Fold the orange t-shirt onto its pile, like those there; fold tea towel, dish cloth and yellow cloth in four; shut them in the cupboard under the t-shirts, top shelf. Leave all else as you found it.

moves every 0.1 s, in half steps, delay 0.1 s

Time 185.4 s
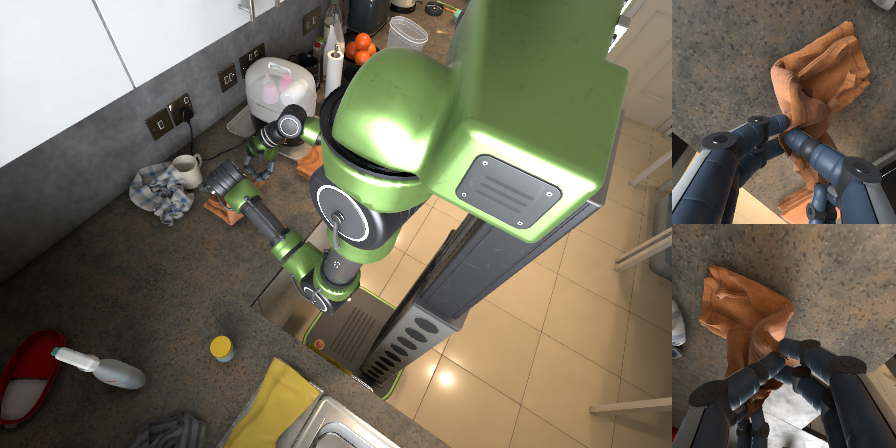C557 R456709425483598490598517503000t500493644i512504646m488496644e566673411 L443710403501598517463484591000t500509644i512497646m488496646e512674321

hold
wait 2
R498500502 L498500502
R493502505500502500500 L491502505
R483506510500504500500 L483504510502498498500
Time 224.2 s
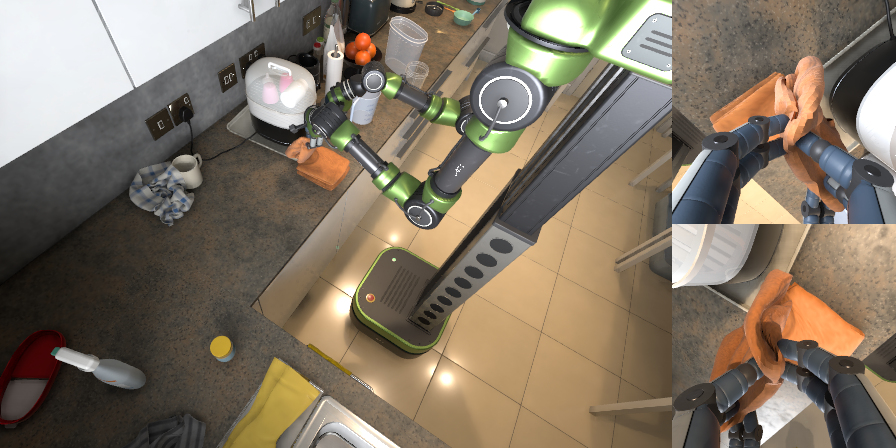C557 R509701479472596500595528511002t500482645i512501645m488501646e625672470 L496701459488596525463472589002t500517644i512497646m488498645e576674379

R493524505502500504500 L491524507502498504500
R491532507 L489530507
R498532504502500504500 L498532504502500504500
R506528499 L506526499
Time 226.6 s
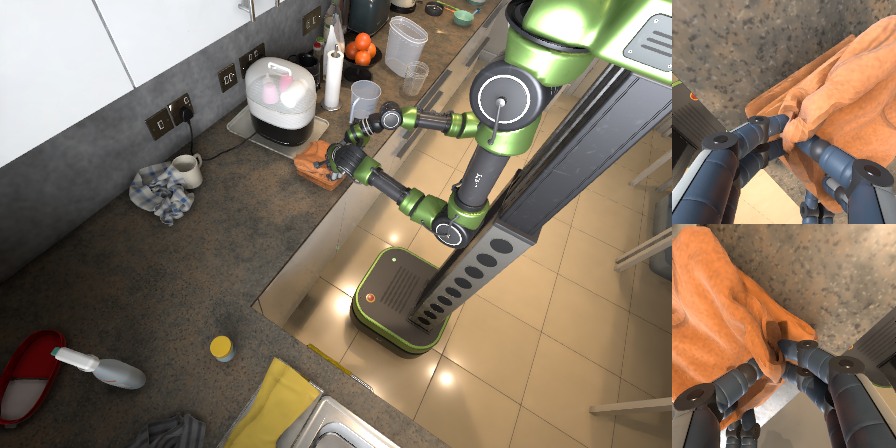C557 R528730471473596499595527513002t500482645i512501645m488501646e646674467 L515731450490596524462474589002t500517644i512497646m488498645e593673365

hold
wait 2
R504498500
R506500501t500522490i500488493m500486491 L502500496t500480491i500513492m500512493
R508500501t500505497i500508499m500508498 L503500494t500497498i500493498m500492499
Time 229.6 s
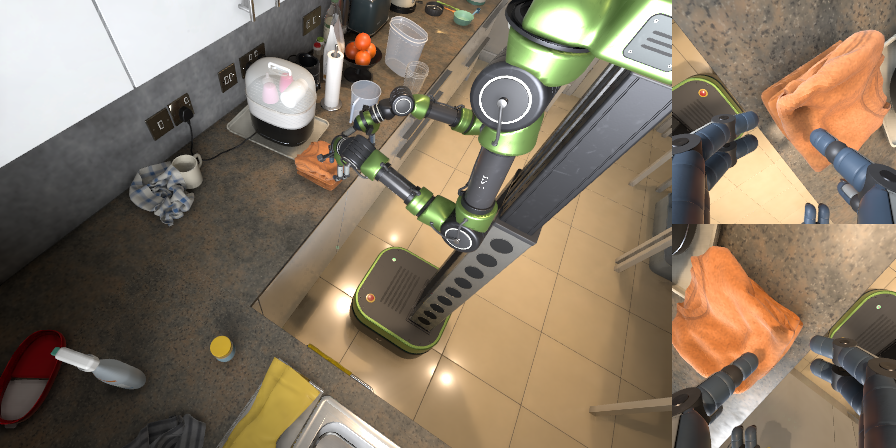C557 R534716471474596498596526513046t500468645i512531646m488531646e652674466 L518716445490596524462474589045t500532645i512470646m488470646e598672362

hold
R511496505502496500500 L500498502502506498500t500496500i500504500m500504500
R523490511502492500500 L498498504505512494500t500488500i500511500m500512500
R542482519504486500500 L493498509509520493500t500488500i500511500m500512500
R556476524506482501500 L491496513513528489500t500488500i500511500m500512500
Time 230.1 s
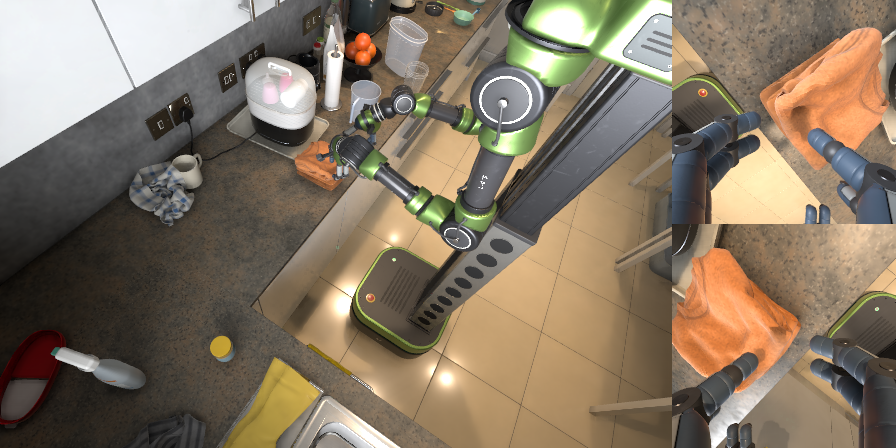C557 R536715472474596499595526515046t500468645i512531646m488531646e653673466 L517716445492596526465473590037t500528645i512473646m488474647e597672363

R563472529508478501500 L488496515515532490500t500497500i500501500m500501500
R565472529508478499500 L486494515517534488500t500492497i500506498m500506498
R563472529508478499500 L486496515517534490500t500497500i500503500m500504500
R561476529510478499500 L488498515517532490500t500497501i500504501
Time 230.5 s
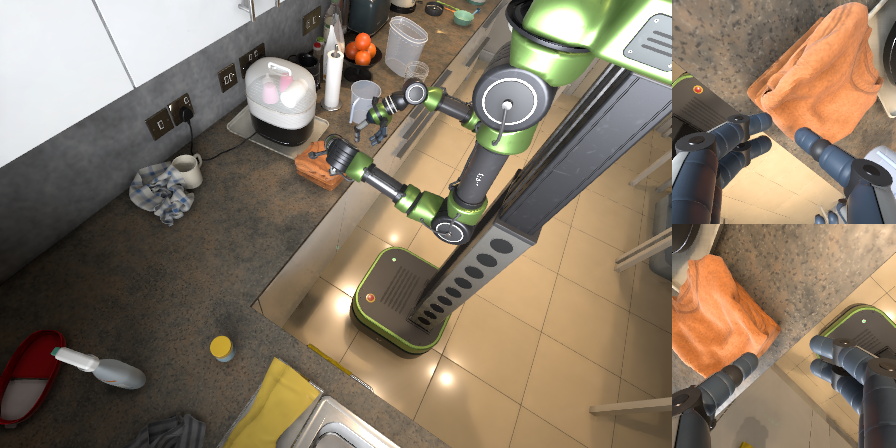C557 R546711477473596499593526527046t500468645i512531646m488531646e661672463 L515715448503594534479467592018t500517645i512482646m488482646e592674369

R555476528510478499500 L490502515519532492500t500498501i500503501m500503501
R551478526510478499500 L492502515521532492500t500499500i500501500m500501500
R550480524510478499500 L494504515523532492500t500488495i500509497m500510497
R548484525512478499500 L496506514523530494500t500499500i500502500m500501500
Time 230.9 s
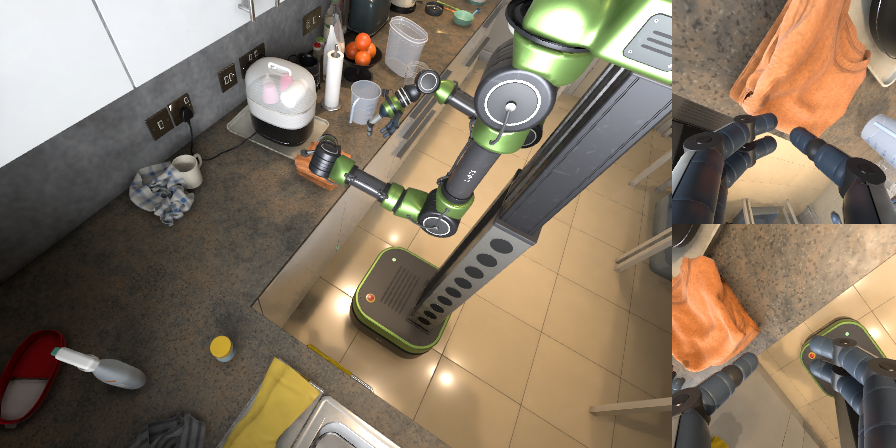C557 R556706482474596502588523541046t500468645i512531646m488531646e666671458 L514715451516589543496457590010t500514645i512486647m488487647e583674374

R546484525512480499500 L496510514523530494500t500495498i500505498m500504498
R544484525510480499500 L499514512521528494500t500505502i500498501m500497501
R542484525510482499500 L497518512521526496500t500504502m500497501
R540486524508484497500 L499522512519522496500
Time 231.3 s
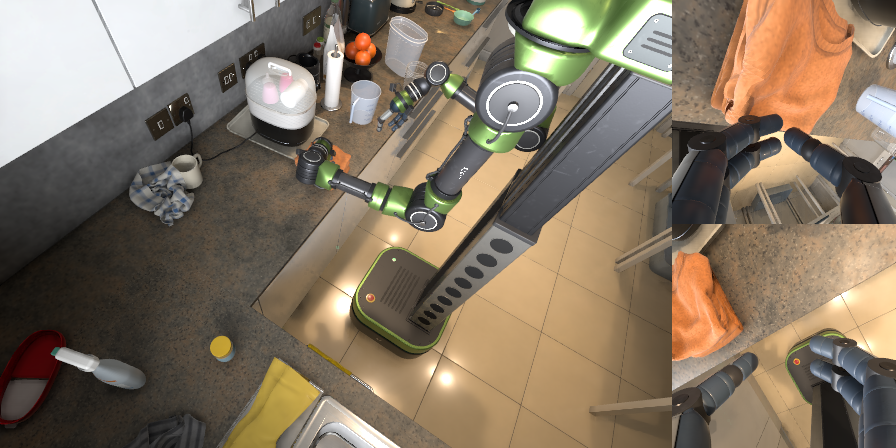C557 R564703487473596505582520554046t500468645i512531646m488531646e668670453 L513717454528582551510445583001t500509644i512490645m488491645e575674378

R530486521 L499528508512516497500
R520488516502496498500 L502532502
L502524500
hold
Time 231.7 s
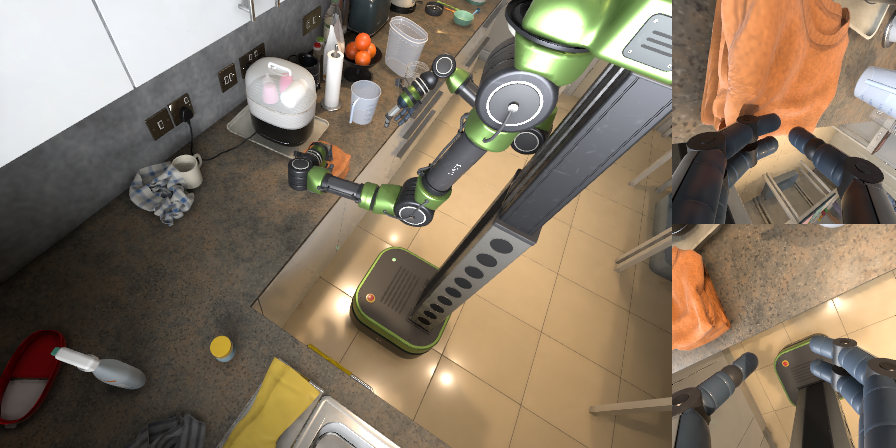C557 R569701491474596506578517560046t500468645i512531646m488531646e667669450 L512722456535576554518438576007t500513646i512488646m488488646e568673380

hold
hold
L502500498
L502504498
L502508498
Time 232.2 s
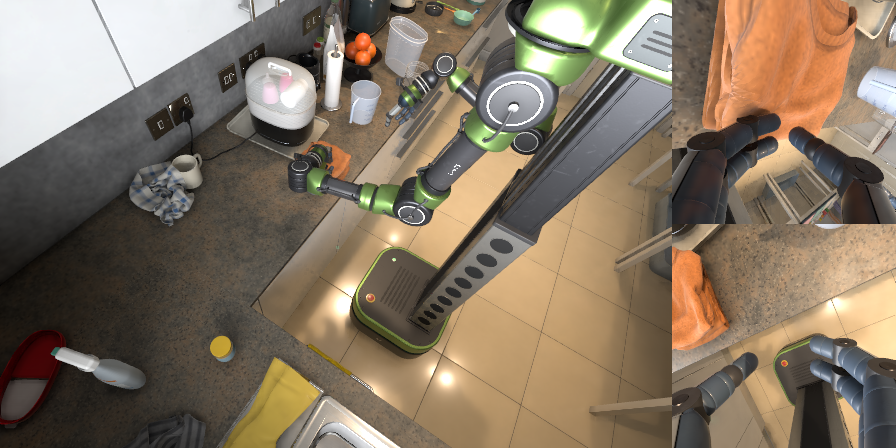C557 R570701492474596506578517560046t500468645i512531646m488531646e667669450 L513723456535576554518438576007t500513646i512488646m488488646e568673380

L500512498
L500512500
L502512500
L502512500
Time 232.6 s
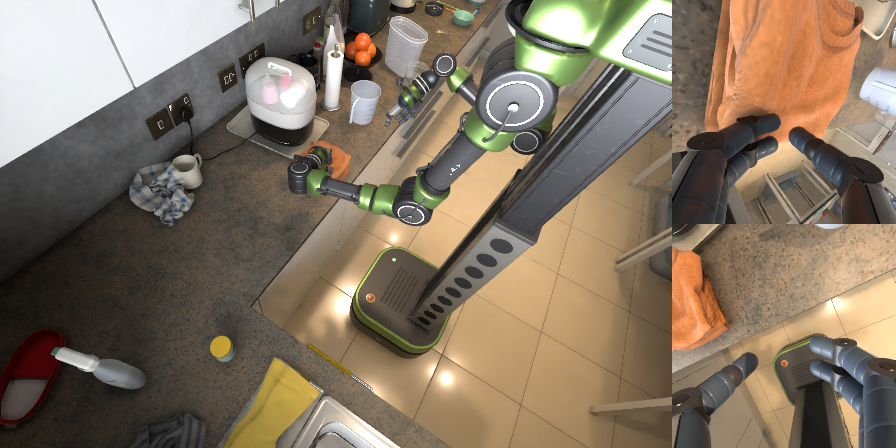C557 R569701492474596506578517560046t500468645i512531646m488531646e667669450 L512725456535576554518438576007t500513646i512488646m488488646e567672380

L502514498
L502514498
L502512498
L502512498
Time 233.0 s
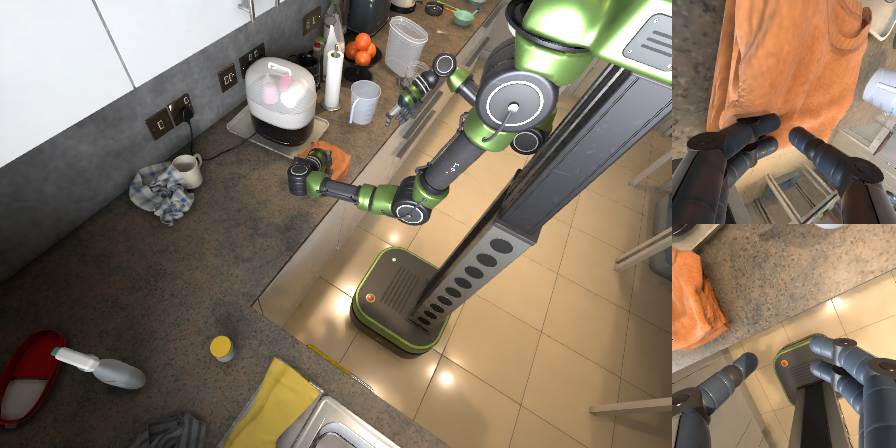C557 R570701492474596506578517560046t500468645i512531646m488531646e667669450 L512728456535576554518438576007t500513646i512488646m488488646e567672381

L502512500
L502514500i500499501
L502514500
L502516498i500497502
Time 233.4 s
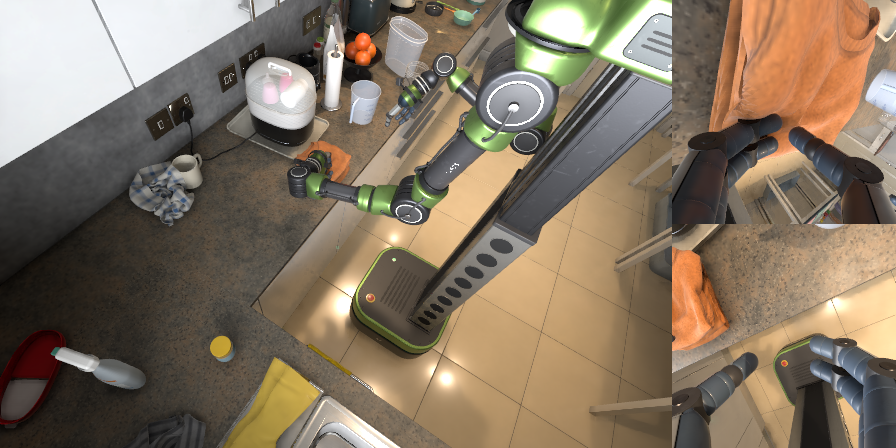C557 R570701492474596506578517560046t500468645i512531646m488531646e667669450 L512730456535576554518438576006t500513646i512490646m488488646e566672381

L502498500i500495502
Li500493503m500498501
Li500492503m500497502
Li500493503
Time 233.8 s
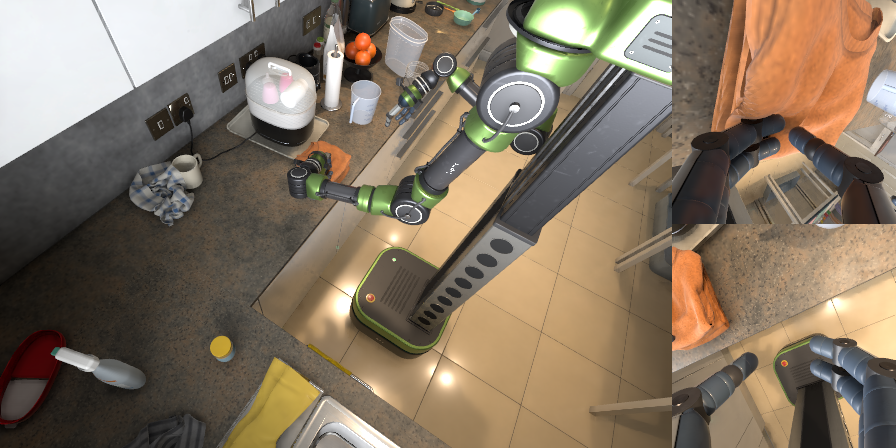C557 R570701492474596506578517560046t500468645i512531646m488531646e667669450 L512730455535577554518438576005t500513646i512491646m488490646e566672381

Li500493503m500498501
Li500493502
Lt500502500i500491502m500496500
L502494500i500490502
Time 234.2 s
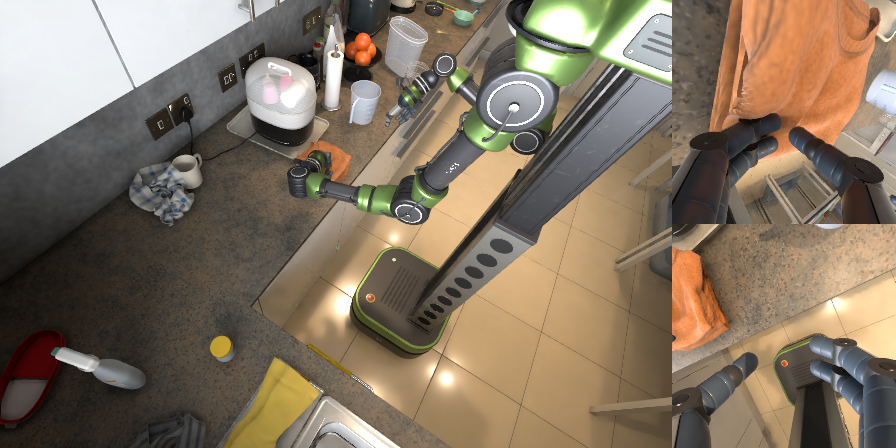C557 R570701492474596506578517560046t500468645i512531646m488531646e667669450 L512730456535577554518438576007t500513646i512490646m488488647e566672381

L500486502i500490502m500496500
L493474505i500490502
L487464509
L478462514m500501500
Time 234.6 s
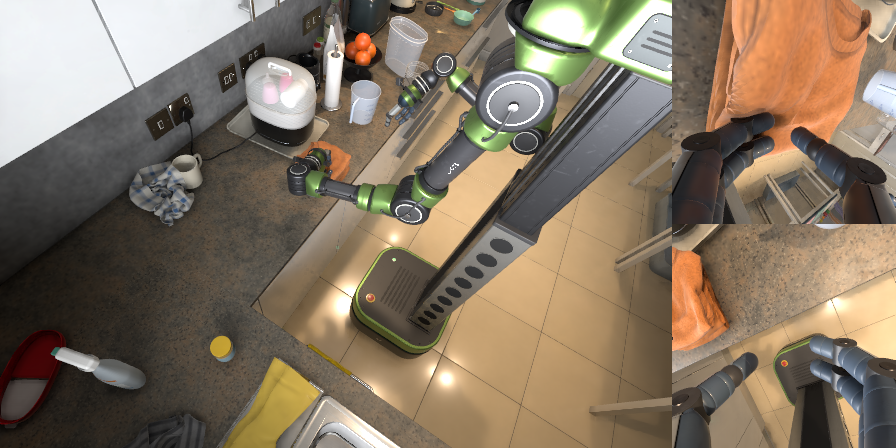C557 R569701492474596506578517560046t500468645i512531646m488531646e667669450 L511727456535577554518438576015t500515646i512482648m488484647e566672381

L474466517i500502500
L470478521i500506499
L468490521500498502500
L470504521i500505499
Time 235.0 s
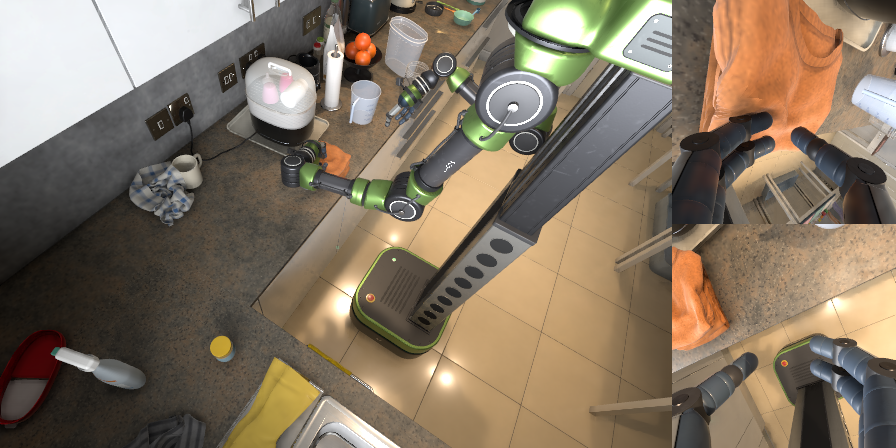C557 R570701492474596506578517560046t500468645i512531646m488531646e667669450 L506722460535577554518438576014t500515646i512483648m488485647e562671383

L472512519
L478518514
L489520507
L498516502
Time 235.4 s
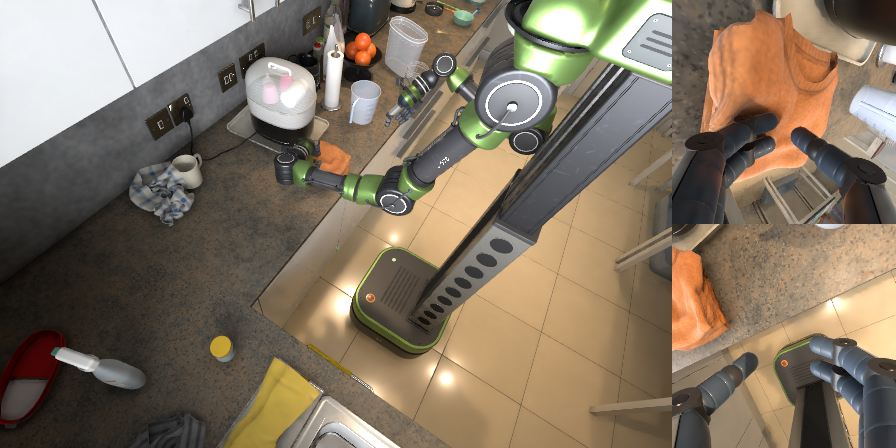C557 R569701492474596506578517560046t500468645i512531646m488531646e667669450 L501724463534577554518438577012t500515646i512486647m488485647e556669386

hold
hold
hold
hold
L500502500
